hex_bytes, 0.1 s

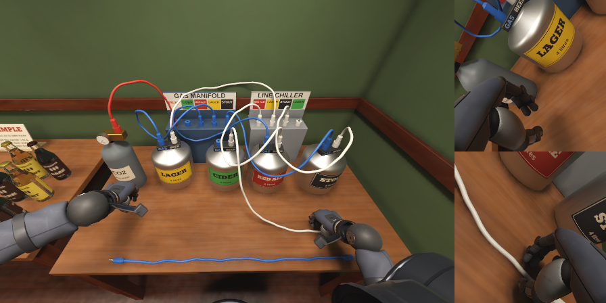R 346 663 278, 10 99 2, -15 0 99, 25, tips 15 27 124, 24 67 125, 6 66 125, -10 40 65, -21 39 59. L -338 532 312, -24 97 8, -1 8 -100, 23, tips 15 -28 124, 24 -66 125, 7 -66 125, -10 -40 66, -21 -39 60. Base. Camera 683, 0 68 74, 100 0 0

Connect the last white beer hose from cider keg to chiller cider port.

800800800800800800BF980080080080080080080E7F08008008008007FA7FC80C800800800800800800C34800800800800800800800800800800800800800800800800800800
